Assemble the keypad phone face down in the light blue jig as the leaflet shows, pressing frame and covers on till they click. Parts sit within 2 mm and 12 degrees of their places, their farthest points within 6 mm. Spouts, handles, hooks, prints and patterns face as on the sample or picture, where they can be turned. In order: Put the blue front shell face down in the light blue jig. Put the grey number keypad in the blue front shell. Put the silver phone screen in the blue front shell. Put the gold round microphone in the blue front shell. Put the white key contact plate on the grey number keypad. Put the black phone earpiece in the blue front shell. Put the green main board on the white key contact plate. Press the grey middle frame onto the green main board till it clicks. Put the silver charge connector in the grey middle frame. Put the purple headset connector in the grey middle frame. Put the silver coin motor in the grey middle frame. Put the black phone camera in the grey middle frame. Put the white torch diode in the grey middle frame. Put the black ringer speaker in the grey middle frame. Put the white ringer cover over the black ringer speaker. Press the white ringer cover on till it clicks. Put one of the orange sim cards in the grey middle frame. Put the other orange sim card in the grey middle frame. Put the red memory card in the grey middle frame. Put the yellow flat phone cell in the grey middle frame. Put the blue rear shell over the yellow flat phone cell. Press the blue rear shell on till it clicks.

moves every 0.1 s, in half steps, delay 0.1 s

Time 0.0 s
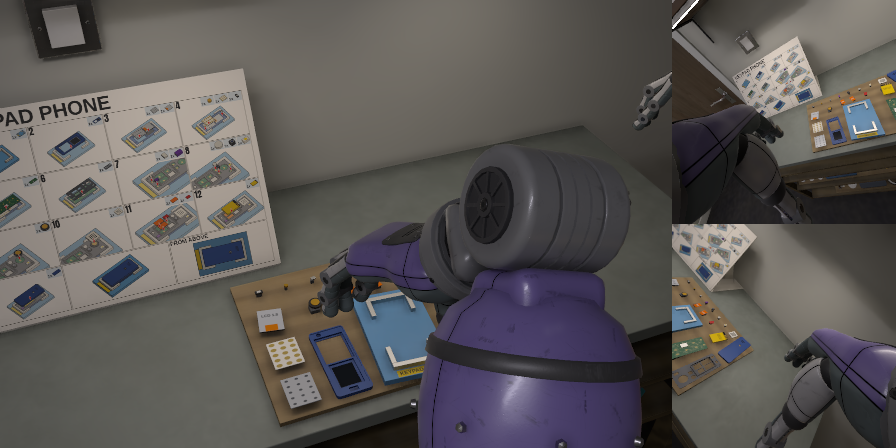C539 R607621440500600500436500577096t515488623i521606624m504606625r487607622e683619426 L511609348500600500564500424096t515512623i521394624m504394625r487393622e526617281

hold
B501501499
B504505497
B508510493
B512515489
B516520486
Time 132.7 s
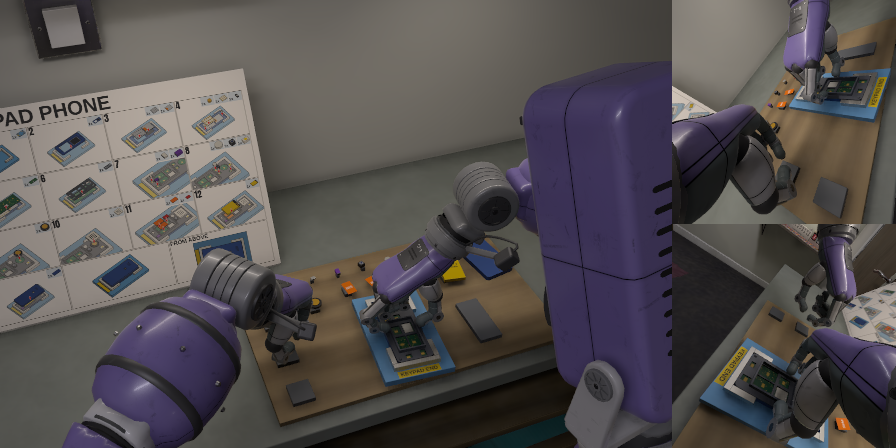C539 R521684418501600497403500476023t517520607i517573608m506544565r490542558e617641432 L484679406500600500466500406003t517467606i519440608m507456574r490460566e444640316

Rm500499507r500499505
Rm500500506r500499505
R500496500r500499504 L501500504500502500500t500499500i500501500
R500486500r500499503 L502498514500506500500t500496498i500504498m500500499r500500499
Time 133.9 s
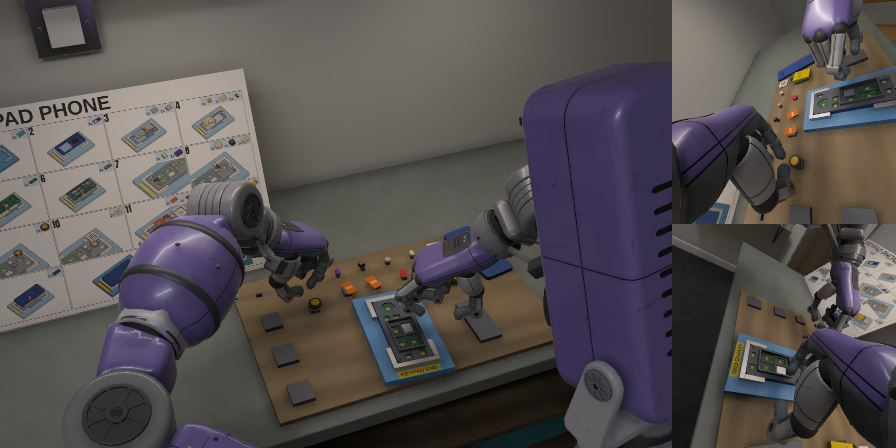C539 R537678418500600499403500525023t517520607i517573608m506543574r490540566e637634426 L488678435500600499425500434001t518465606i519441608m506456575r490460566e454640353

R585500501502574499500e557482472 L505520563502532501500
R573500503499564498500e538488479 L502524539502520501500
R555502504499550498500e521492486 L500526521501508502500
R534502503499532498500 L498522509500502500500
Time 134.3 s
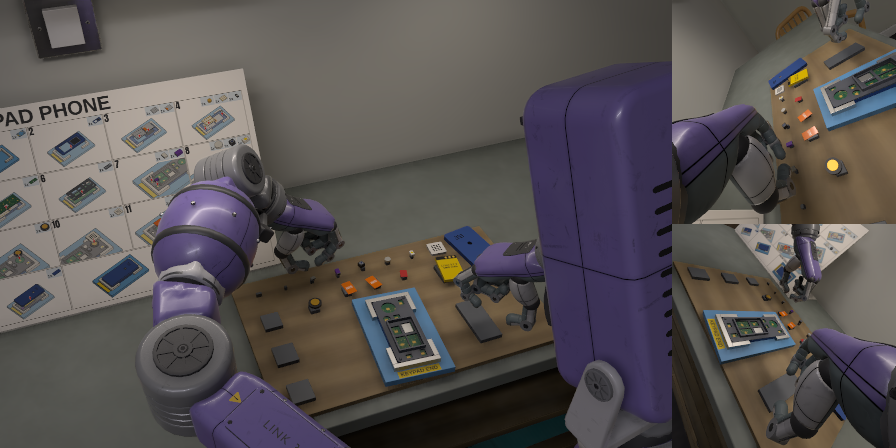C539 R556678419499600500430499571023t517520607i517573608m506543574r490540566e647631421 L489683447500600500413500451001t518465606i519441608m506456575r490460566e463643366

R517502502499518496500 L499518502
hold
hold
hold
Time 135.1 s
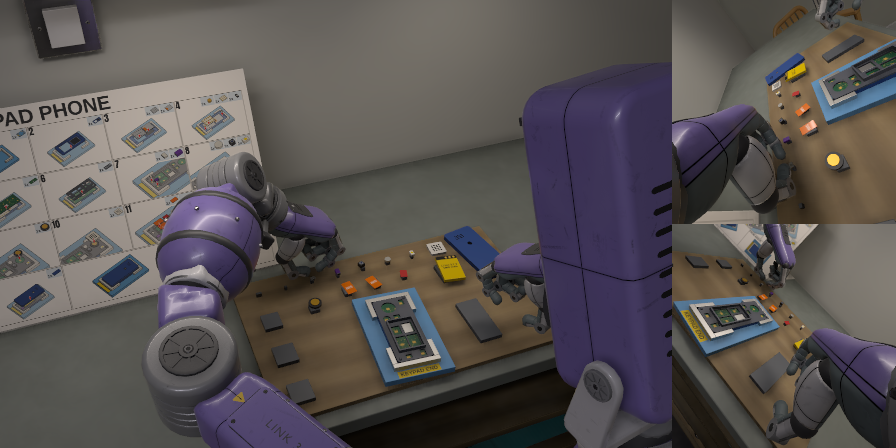C539 R558678419500600500436500577023t517520607i517573608m506543574r490540566e647630421 L489686446500600500413500450001t518465606i519441608m506456575r490460566e461644364

L502508493500498500500
L501506498
L502504499
hold
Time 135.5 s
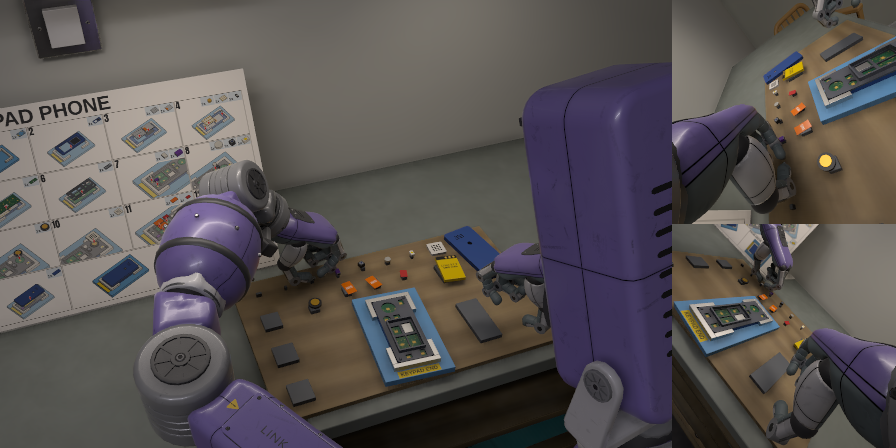C539 R558678419501600500436501577023t517520607i517573608m506543574r490540566e647630421 L490687445500600500414500449001t518465606i519441608m506456575r490460566e460645363

L500502500t500495500i500505500
hold
Li500505500
Lt500501499i500501499
Lt500500499m500500498r500500498
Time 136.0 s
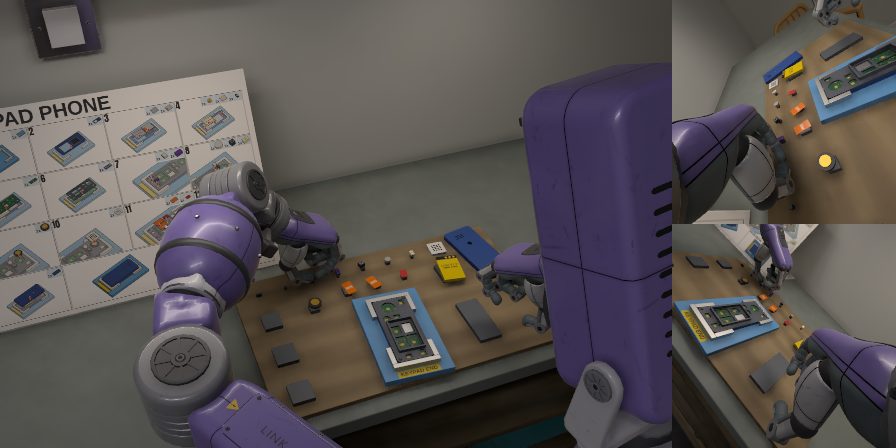C539 R558678419501600500436500576023t517520607i517573608m506543574r490540566e647630421 L490687445500600500414500449000t517462607i518444609m507456575r490460566e461645363

Lt500499499i500502499m500500497
Lr500500497
Lm500500498
hold
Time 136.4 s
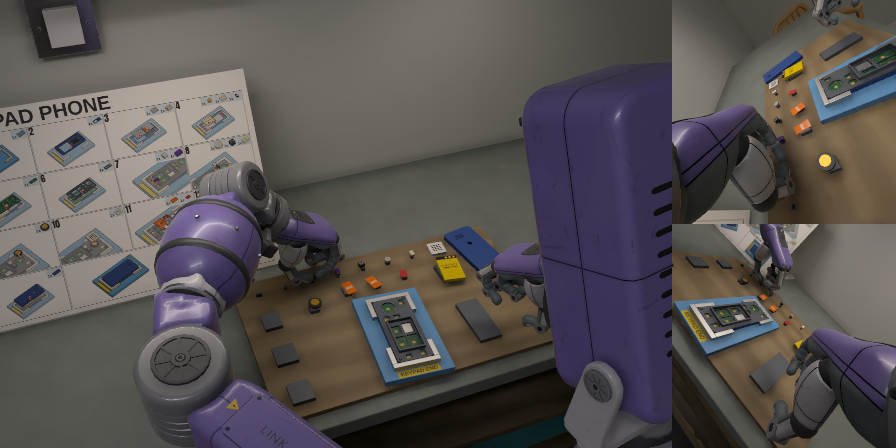C539 R558678419501600500436501576023t517520607i517573608m506543574r490540566e647630421 L490687445500600500414500449000t517463606i519445608m507456572r490460563e461645363

Lm500500499
hold
L500498500e501490502
L500496500
L500488500
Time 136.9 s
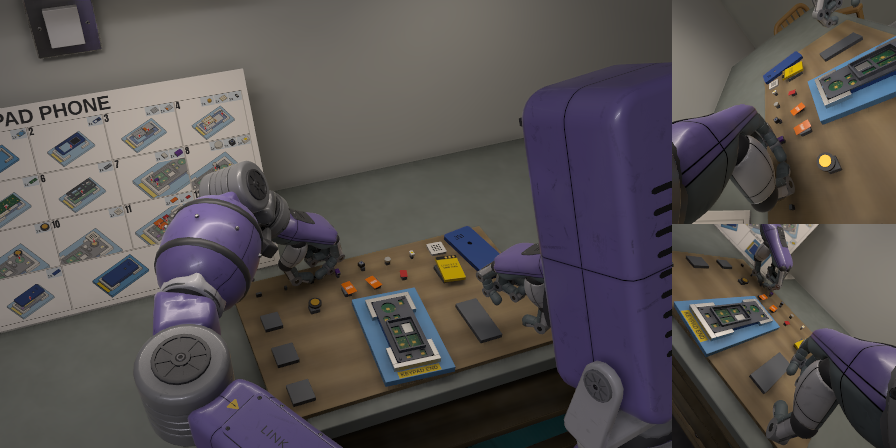C539 R558678419501600500436501576023t517520607i517573608m506543574r490540566e647630421 L490687445500600500414500449000t517463606i519445608m507456571r490460563e461644363

L500478500
L503468497
L509464489
L518468476501504502500
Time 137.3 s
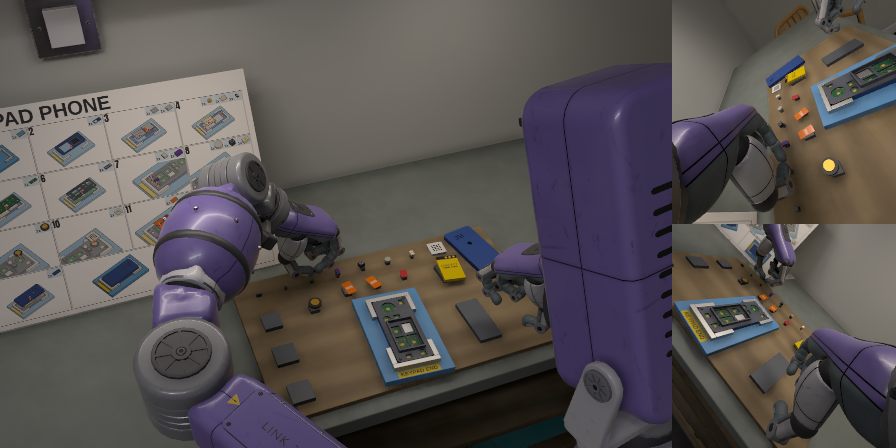C539 R558678419501600500436501576023t517520607i517573608m506543574r490540566e647630421 L490682445500600500414500449000t517463606i519445608m507456571r490460563e460641363

L531476460499506502500
L545486444498508501500
L557492430498508501500e474490459
L562498425499510502500e479484462
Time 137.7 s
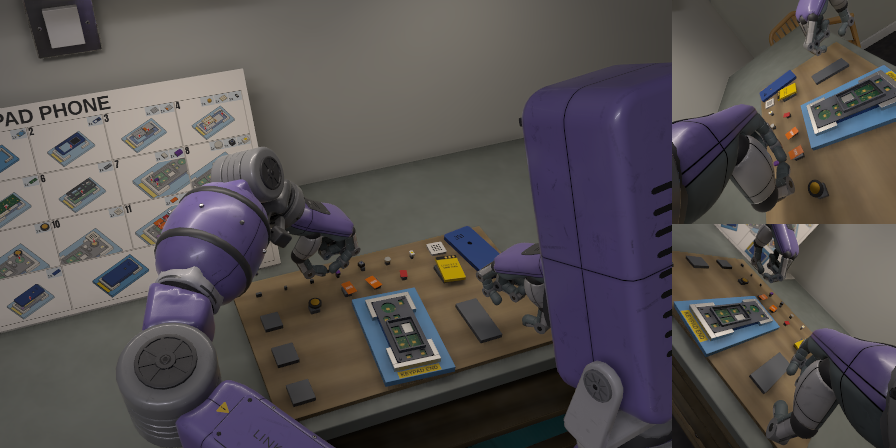C539 R558678419500600500436501576023t517520607i517573608m506543574r490540566e647631421 L498677435499600500412499453000t517463606i519445608m507456571r490460563e456639356

L564500422497510503500
L564500422499510502500
L562506423498510501500
L559504428498510501500e493492481
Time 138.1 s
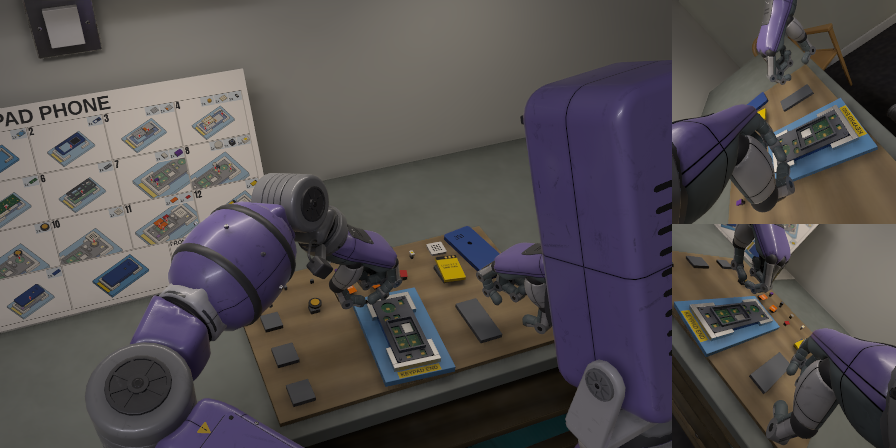C539 R558679419501600500436501576023t517520607i517573608m506543574r490540566e647630421 L511677419496600499409496460000t517463606i519445608m507456571r490460563e452638349

L552508440498508501500e497490488
R502500499 L539514454498506501500
L524518468498504501500
L512518484
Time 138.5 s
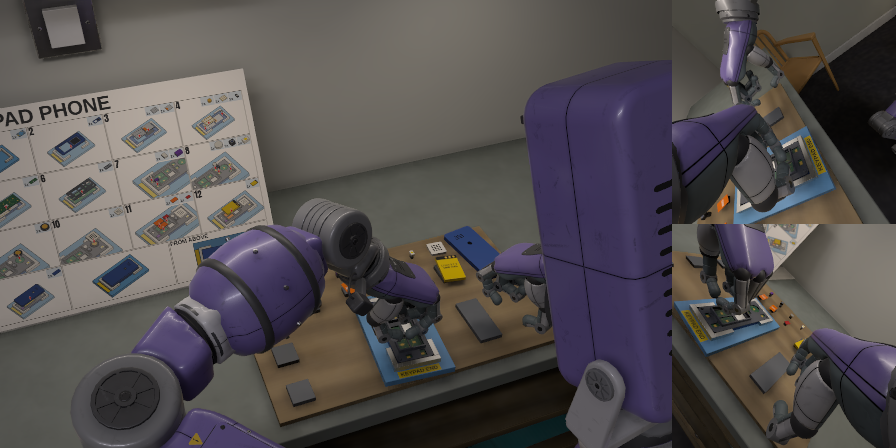C539 R558678419501600500436501577023t517520607i517573608m506543574r490540566e647630421 L521680407495600499407495465000t517463606i519445608m507456571r490460563e451637346

L505516495
L502510499
hold
hold
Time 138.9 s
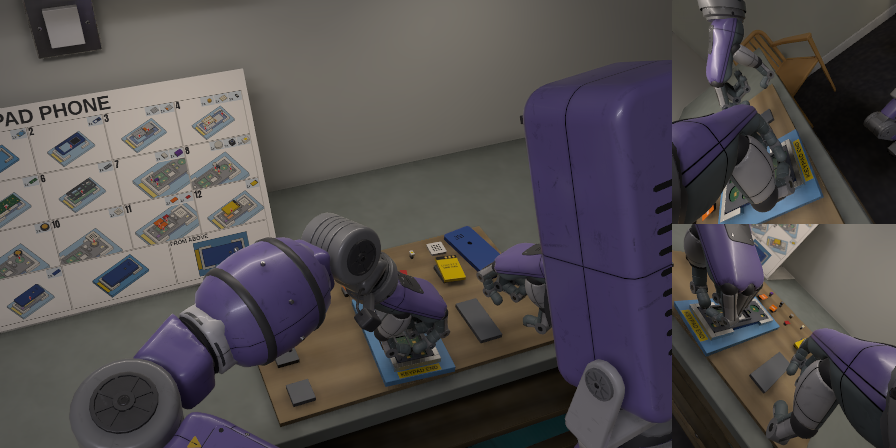C539 R558678419501600500436501577023t517520607i517573608m506543574r490540566e647630421 L522682405495600498406495465000t517463606i519445608m507456571r490460563e451638346

hold
L500504500500498500500
L498506501500494500500
hold
L500502500
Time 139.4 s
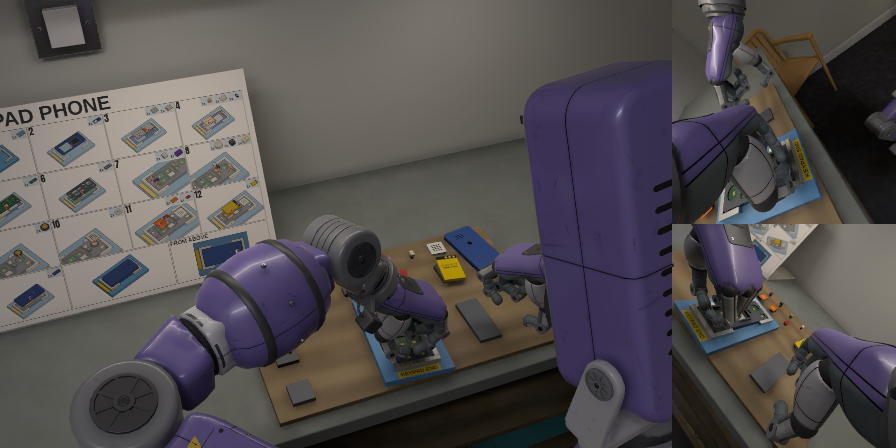C539 R558678419501600500436501576023t517520607i517573608m506543574r490540566e647630421 L522683405495600498407495463000t517463606i519445608m507456571r490460563e451638346

L500502500
hold
hold
hold
hold
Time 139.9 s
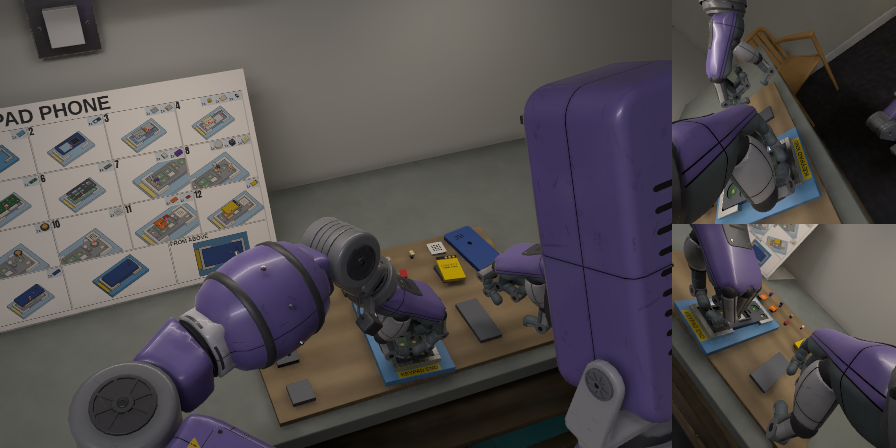C539 R558678419501600500436501576023t517520607i517573608m506543574r490540566e647630421 L522683405495600498407495463000t517463606i519445608m507456571r490460563e451638346

L499500502
L500500500
hold
L501500498
hold
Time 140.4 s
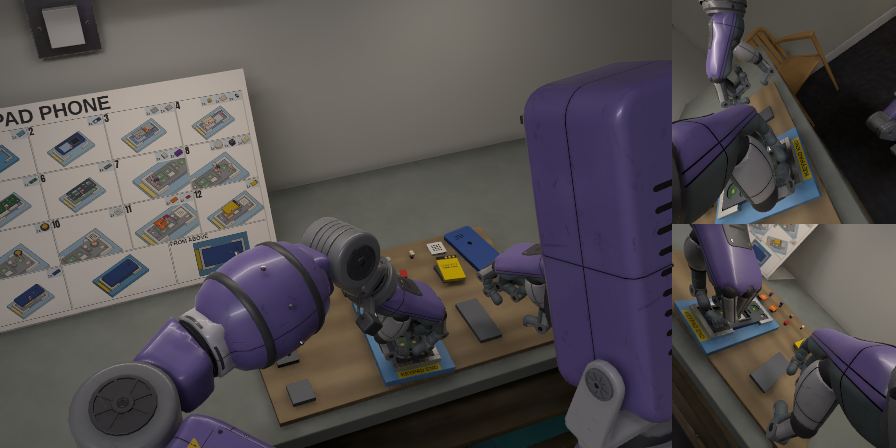C539 R558678419501600500436501576023t517520607i517573608m506543574r490540566e647630421 L522683405495600498407495463000t517463606i519445608m507456571r490460563e451638346

hold
hold
Lt500499500
Lt500501500i500501500
Li500499500
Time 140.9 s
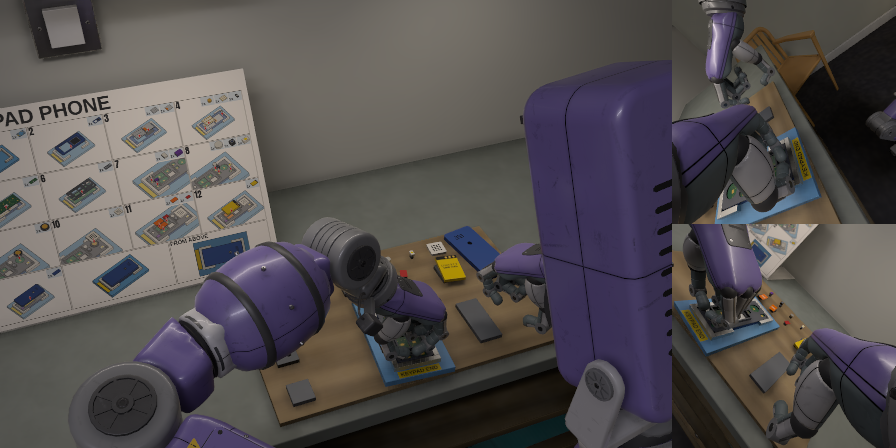C539 R558678419501600500436501576023t517520607i517573608m506543574r490540566e647630421 L522683405495600498407495463000t517463607i519445608m507456571r490460563e451638346

Lt500502500i500498500
Lt500501500i500497500m500500501r500500501
Lm500500502r500500502
hold
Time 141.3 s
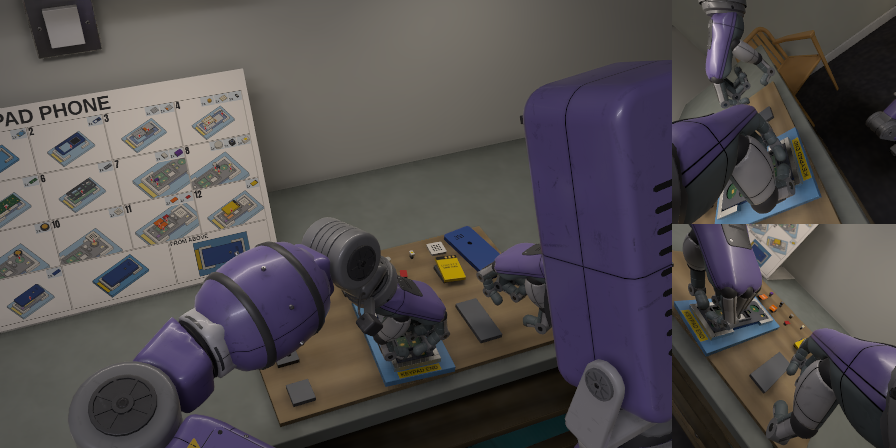C539 R558678419501600500436501576023t517520607i517573608m506543574r490540566e647630421 L522683405495600498407495463000t517464607i519442608m507456572r490460564e451638346

L500496500m500500502r500500502
L500486500
L497480505
L493478512
L487480527500502500500m499500501
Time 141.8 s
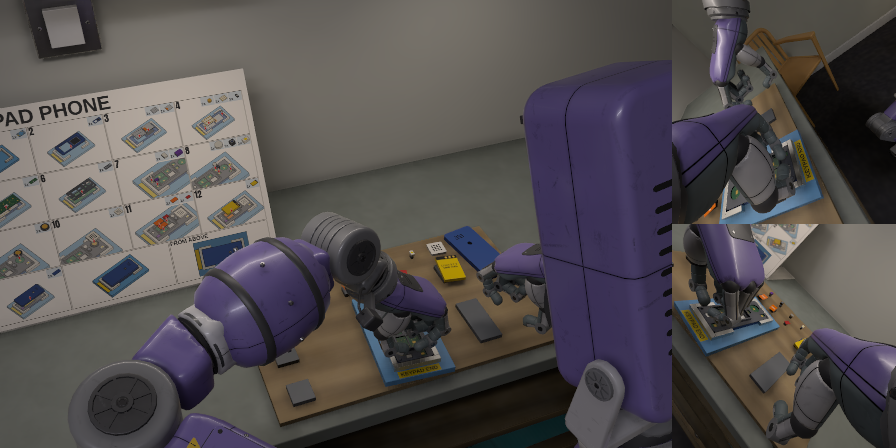C539 R558678419501600500436500577023t517520607i517573608m506543574r490540566e647630421 L522680406495600498407495463000t517464607i519442608m507456573r490460566e451637346

L477486544499502498500e510496520
L466492563501502498500m500500501e514500529
L457496578e519504538
L455498585501502498500e522510544
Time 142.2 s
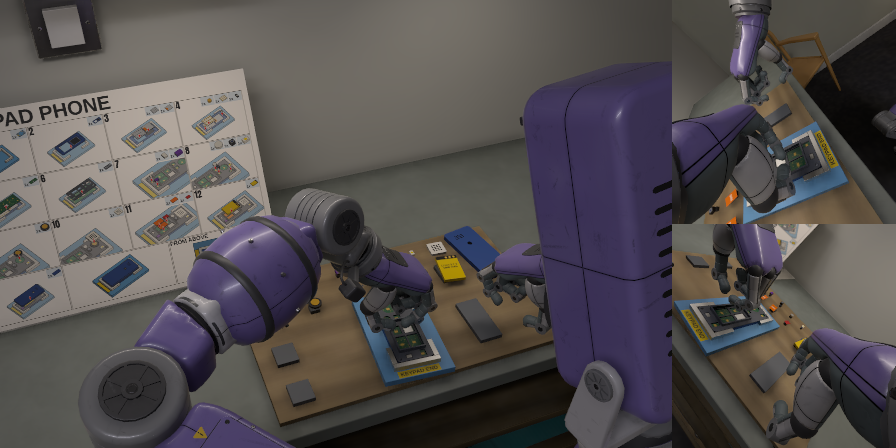C539 R558678419501600500436500577023t517520607i517573608m506543574r490540566e647630421 L515677419497600499407496464000t517464607i519442608m506457574r490460566e454637352

L454500589e528510548
L454502587501502498500e533508553
L452504590e540510555
L456508583501500498500e545506558
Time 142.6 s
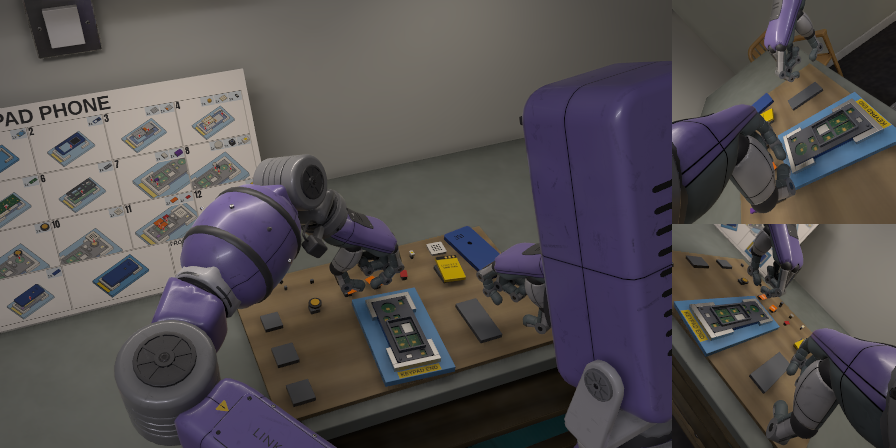C539 R558678419501600500436500577023t517520607i517573608m506543574r490540566e647630421 L506678435499600499406498465000t517464607i519442608m507457574r490460566e461640364

L462510573502500499500
L471518554502502499500
L481526536
L489526520
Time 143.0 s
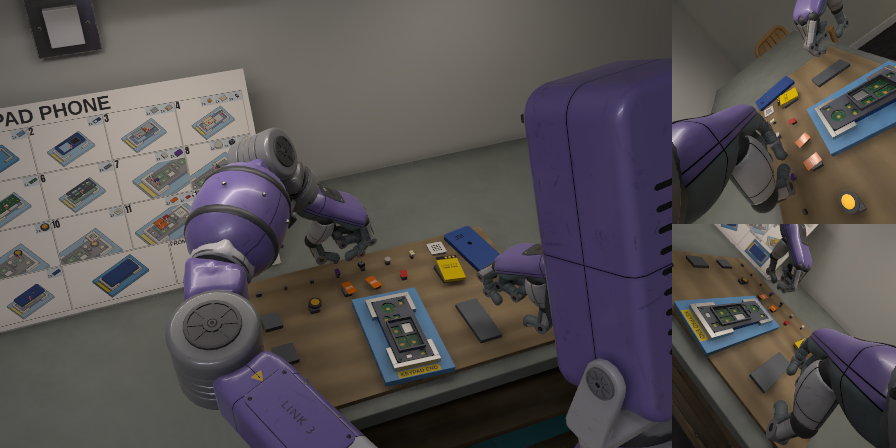C539 R558678419501600500436501577023t517520607i517573608m506543574r490540566e647630421 L499681449500600499406500466000t517464607i519442608m507457574r490460566e470642373

L496522507
L499514502
hold
hold
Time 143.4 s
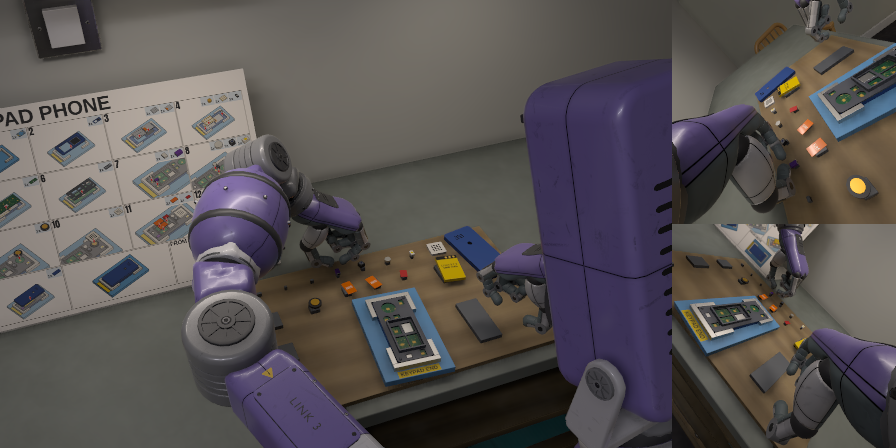C539 R558678419501600500436501576023t517520607i517573608m506543574r490540566e647630421 L498685451500600499406500466000t517464607i519442608m507457574r490460566e471643374

hold
L502504493
L505506488502498499500
L505508488
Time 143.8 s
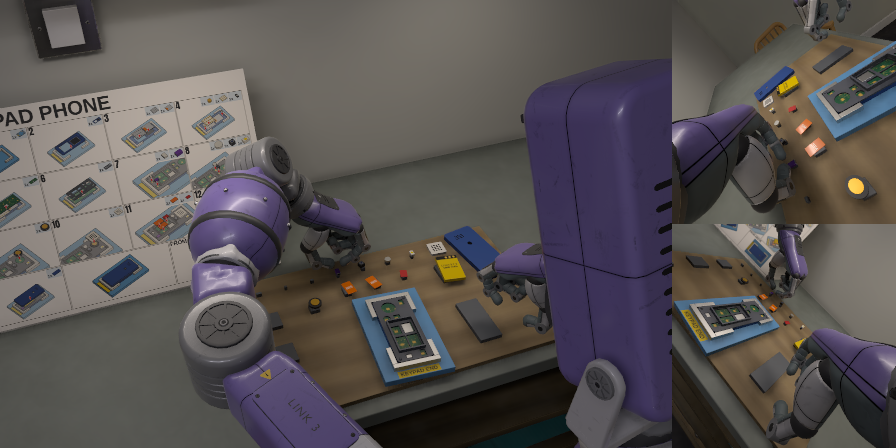C539 R558678419500600500436501576023t517520607i517573608m506543574r490540566e647630421 L499685449500600500406500465000t517464607i519442608m507457574r490460566e469644372

L502508491
hold
L500504500
L500502500
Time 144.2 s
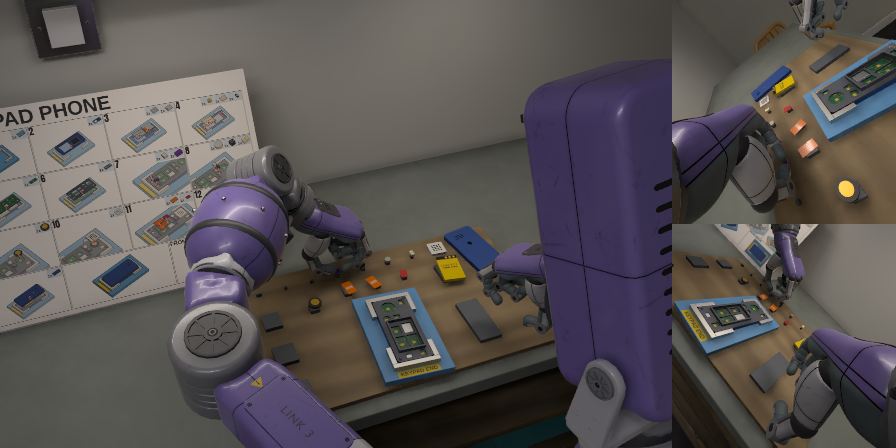C539 R558678419501600500436501577023t517520607i517573608m506543574r490540566e647630421 L499687449500600500406500465000t517464607i519442608m507457574r490460566e468645371

Lt500496500i500506500
hold
hold
Lt501500499i501502498
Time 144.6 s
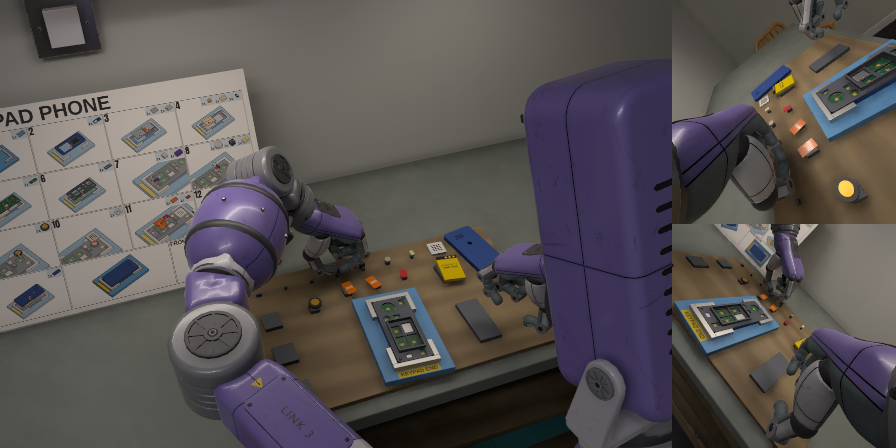C539 R558678419501600500436500577023t517520607i517573608m506543574r490540566e647630421 L499687449500600500406500465000t517462607i519445609m507457574r490460566e468645371

Lm500500498r500500499
Lm500500497r500500498
Lt500499499i500501499r500500497
Lt500498499m500500498
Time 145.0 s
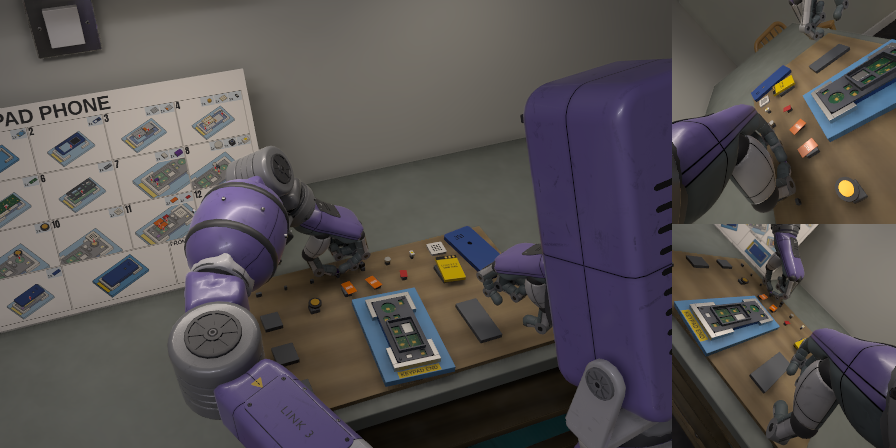C539 R558678419501600500436501576023t517520607i517573608m506543574r490540566e647630421 L499687449500600500406500465000t518463606i519446608m507456572r490460564e468645371

hold
hold
L500498500
L500494500
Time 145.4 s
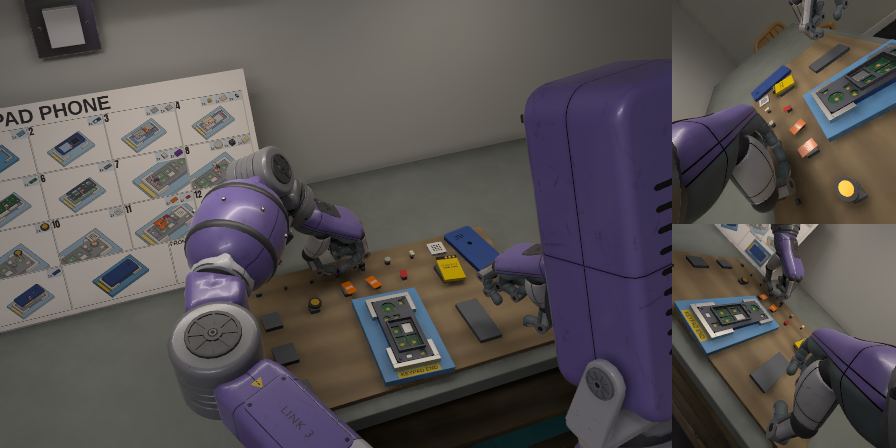C539 R558678419501600500436501576023t517520607i517573608m506543574r490540566e647630421 L499687449500600500406500465000t518463606i519446608m507456571r490460563e468645371

L500482500
L502472499
L506466492
L512468482
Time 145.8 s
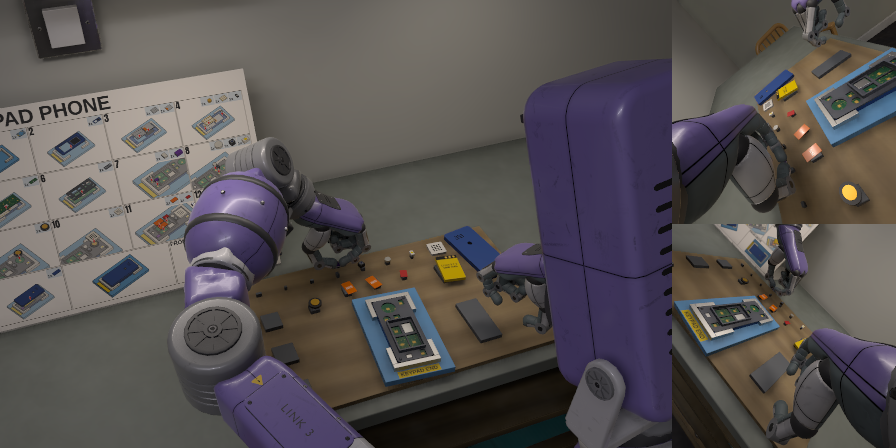C539 R558678419501600500436501576023t517520607i517573608m506543574r490540566e647630421 L500682448500600500406500465000t518463606i519446608m507456571r490460563e467643371

L522474467499502502500e479482477
L534484451499504502500e473482468
L545492436499504502500e465490458
L550492426499504502500e467490455
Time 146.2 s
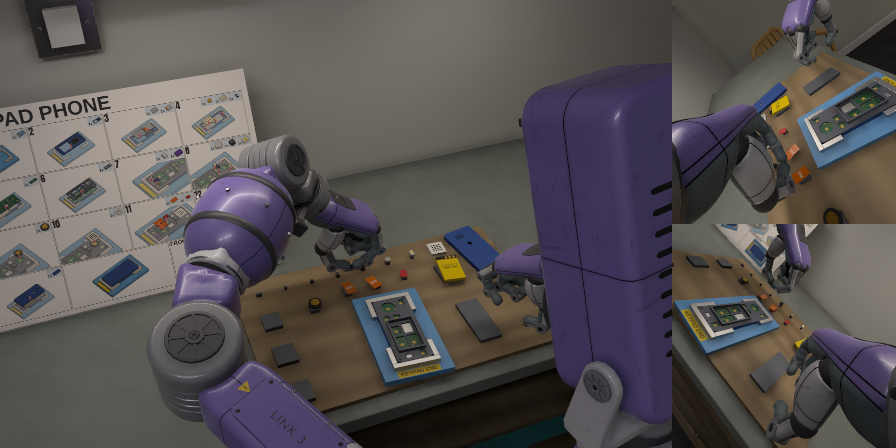C539 R558679419500600500436500576023t517520607i517573608m506543574r490540566e647630421 L508677436498600500405498467000t518463606i519446608m507456571r490460563e462639364

L554502419499504502500e470496459
L557498420498506501500e474492459
L556504418498506501500e481490468
L555504422499504502500
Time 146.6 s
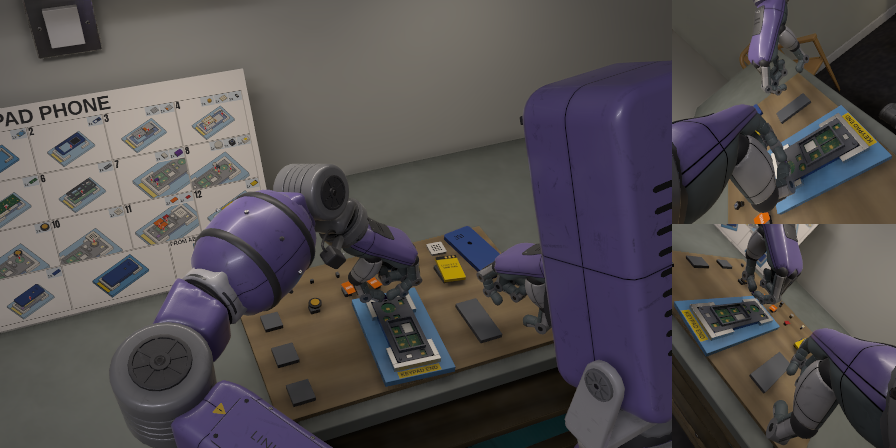C539 R558678419500600500436501576023t517520607i517573608m506543574r490540566e647630421 L518677421496600500404496471000t518463606i519446608m507456571r490460563e456637356

L547506431499504502500
L540508443498504501500
L528514459
L516518477
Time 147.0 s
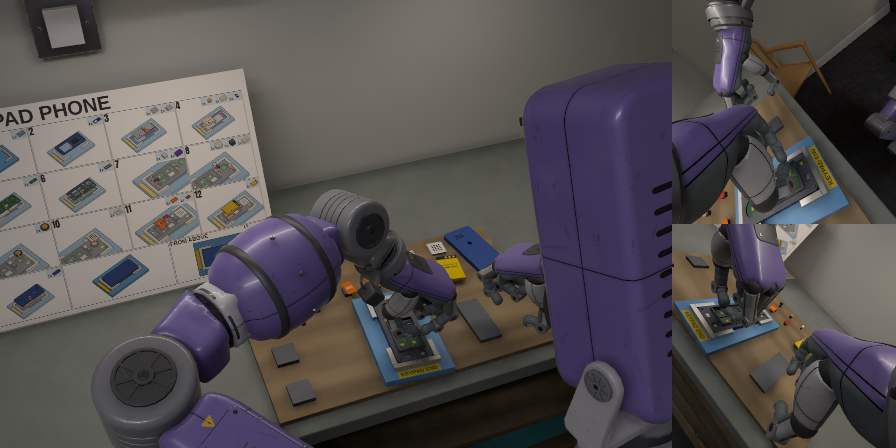C539 R558678419500600500436500576023t517520607i517573608m506543574r490540566e647630421 L526679409495600499404495473000t518463606i519446608m507456571r490460563e454637352

L508518490
L501514498
L500508500
L500502500500502500500
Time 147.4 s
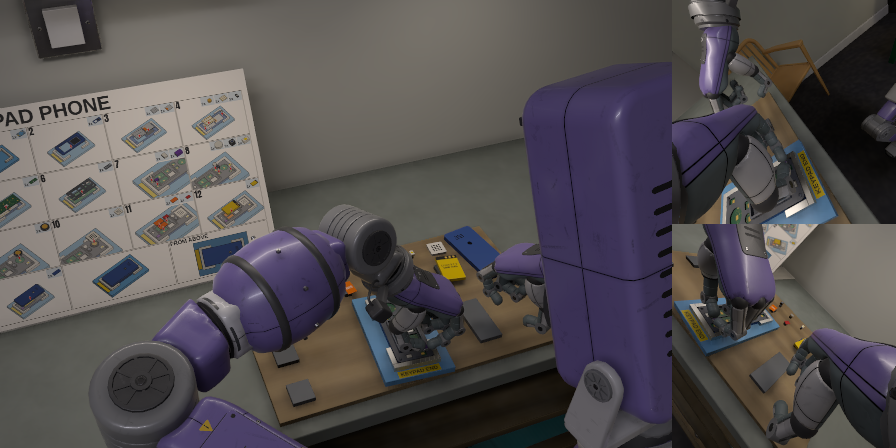C539 R558678419501600500436501577023t517520607i517573608m506543574r490540566e647630421 L527682407495600499404495473000t518463606i519446608m507456571r490460563e454638352

hold
hold
L500504500500494500500
L500506500500490500500
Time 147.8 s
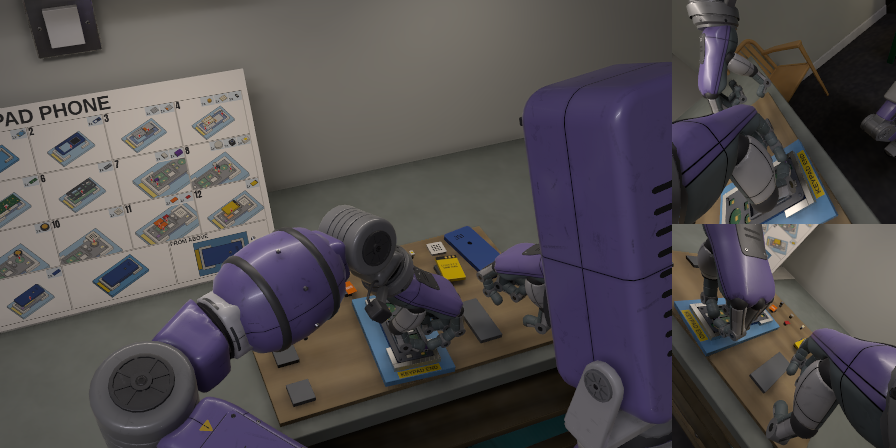C539 R558678419501600500436501576023t517520607i517573608m506543574r490540566e647630421 L527682407495600499404495472000t518463606i519446608m507456571r490460563e454638352

L498508501
L498506501e499492496
Le499496498
hold
